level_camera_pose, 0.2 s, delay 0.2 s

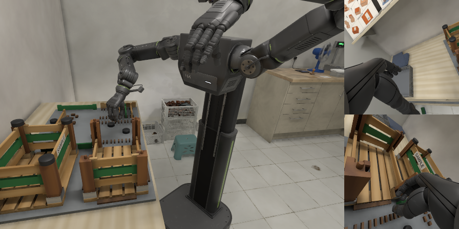R -222 413 808, 0 100 -1, -48 -1 -88, 16, tips 12 25 105, 20 54 105, 5 54 105, -9 34 56, -18 33 50. L 66 71 399, 0 100 0, 72 0 69, 81, tips 13 10 103, 18 -89 104, 3 -90 105, -11 -90 102, -24 -88 86. Base. Camera 570, 3 42 91, 100 -7 0
R445603452500600499452499412016t500500500i500500500m500500500r500500500l500500500 L517518350500600500572500569081t500500500i500500500m500500500r500500500l500500500 B500500500

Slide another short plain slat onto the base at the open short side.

R438609480500600500431499428017r500500499
